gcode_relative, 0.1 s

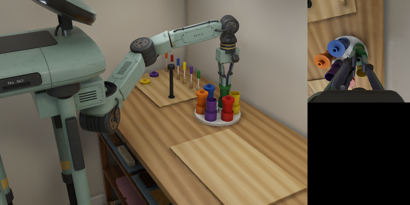R 823 99 137, 0 0 -100, 98 -17 0, 14. Base. Camera -38 -1025 747, 37 81 -45, 90 -43 -3

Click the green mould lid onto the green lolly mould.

G91 G1 X0.2 Y0.0 Z-2.6 A0.0 B0.0 C0.0 S26.0
